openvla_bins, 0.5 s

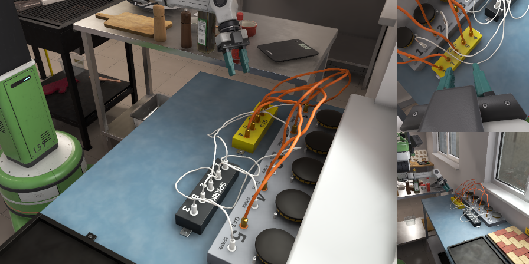R 131 -199 1144, 23 97 3, -93 23 -30, 40. Base. Camera 721, 1 -79 -61

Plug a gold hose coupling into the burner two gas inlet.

127 127 128 128 128 128 109 128 128 128
